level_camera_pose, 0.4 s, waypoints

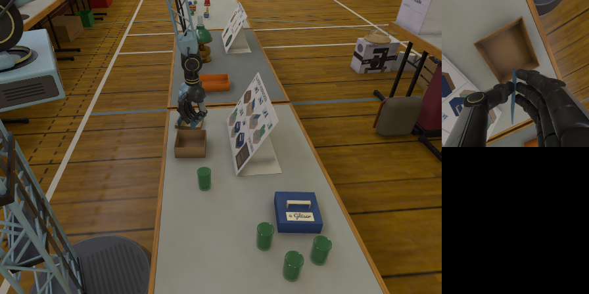R -133 750 1173, -5 100 8, -87 -8 49, 0, tips 0 -13 174, 30 8 178, 0 9 178, -30 8 177. Base. Camera 893, -1 62 79, 100 1 0
R467687543495600508413492549000t500500500i500500500m500500500r500500500 B500500500

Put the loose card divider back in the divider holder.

R466696563492599509403490523000t500508497i500492496m500492497r500493497
